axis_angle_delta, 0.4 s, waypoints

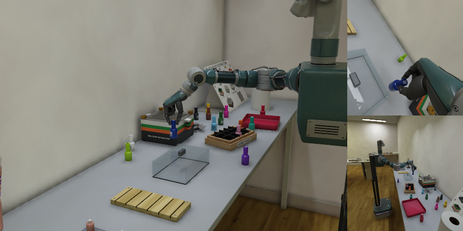R 620 -242 1063, 0 1 -100, 93 37 0, 7, tips 15 29 124, 17 58 126, 7 45 63, -10 42 56, -22 42 51. Base. Camera 108 1100 1488, 34 -90 -27, -94 -35 -2

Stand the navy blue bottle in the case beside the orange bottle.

position: -7.8 -12.6 0.3; rotation: -0.12 0.97 0.23 0.3; gripper: 0.0; thumb: 0.3 1.6 -0.4; index: 0.1 -1.5 -0.5; middle: 0.0 0.0 0.1; ring: 0.0 0.1 0.0; little: 0.0 0.0 0.0
base: 0.0 0.0 0.0
